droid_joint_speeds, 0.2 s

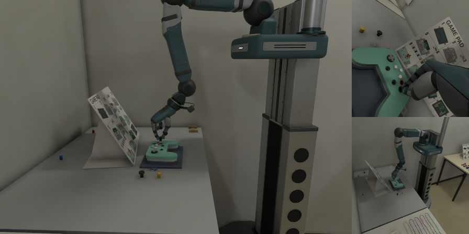R joints -1 75 120 -53 -16, 458 11 856, 4 -17 -98, 97 24 0, 0, tips 16 36 124, 16 57 126, 6 45 63. Torso joints 878. Base. Camera 450 1022 1178, -6 -97 -23, -100 6 -1

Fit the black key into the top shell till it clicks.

[0.03, 0.12, -0.10, -0.02, -0.02, 1.00, 0.000, 0.000, 0.000, 0.000, 0.000, 0.000, 0.000, 0.000, 0.000, 0.000, 0.000, 0.000, 0.00]
